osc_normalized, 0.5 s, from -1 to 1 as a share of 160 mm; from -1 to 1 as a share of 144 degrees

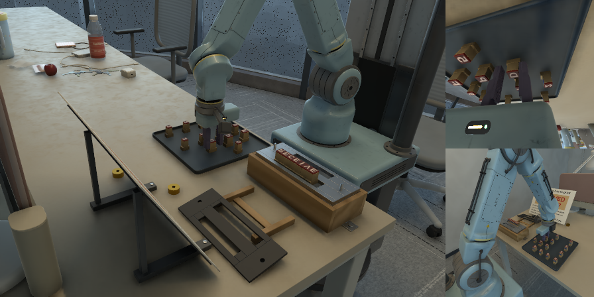R 472 -35 781, -1 0 -100, 100 -1 -1, 27. Camera 931 608 1211, -54 -69 -49, -80 59 5

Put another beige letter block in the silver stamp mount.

[0.000, 0.000, 0.000, 0.000, 0.000, 0.000, 0.75]
